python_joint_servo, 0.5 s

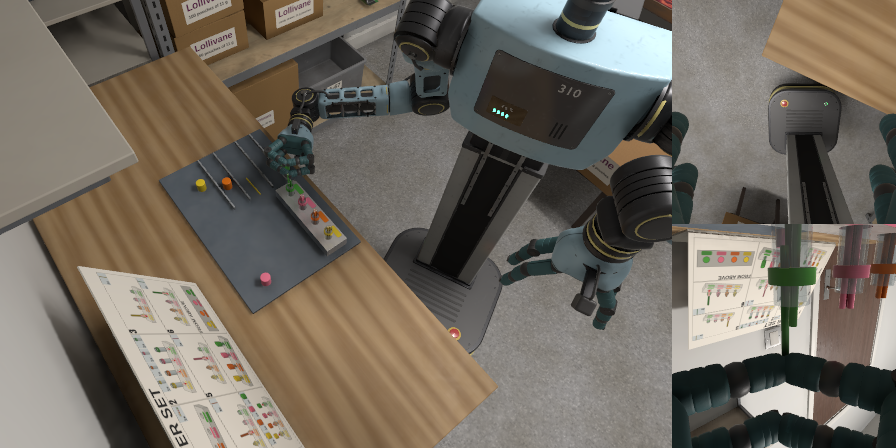R joints -30 -8 61 104 -67 80 -7, 290 -420 120, 95 32 -1, -32 95 0, 0, tips 19 -5 109, 19 6 109, -19 3 106, -19 -7 108. L joints 102 37 -76 101 -76 109 -22, 434 127 370, 0 0 -100, 0 -100 0, 112, tips 19 66 131, 19 -66 131, -19 -66 131, -19 66 131. Torso joints 783. Base. Camera 830 -38 965, -48 -22 -85, -48 88 4
right.servo_j([-0.517, -0.139, 1.059, 1.818, -1.168, 1.394, -0.124])
right.gripper.move(0.000)
right.move_thumb(0.019, -0.005, 0.109)
right.move_index(0.019, 0.006, 0.109)
right.move_middle(-0.019, 0.003, 0.106)
right.move_ring(-0.019, -0.007, 0.108)
left.servo_j([1.782, 0.652, -1.324, 1.768, -1.320, 1.899, -0.391])
left.gripper.move(0.112)
left.move_thumb(0.019, 0.066, 0.131)
left.move_index(0.019, -0.066, 0.131)
left.move_middle(-0.019, -0.066, 0.131)
left.move_ring(-0.019, 0.066, 0.131)
torso.move(0.783)
base.move(0.000, 0.000, 0.000)

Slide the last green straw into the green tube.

right.servo_j([-0.507, -0.133, 1.052, 1.778, -1.171, 1.399, -0.155])
right.move_thumb(0.019, 0.005, 0.100)
right.move_index(0.019, -0.011, 0.093)
right.move_middle(-0.019, -0.009, 0.096)
right.move_ring(-0.019, 0.008, 0.094)
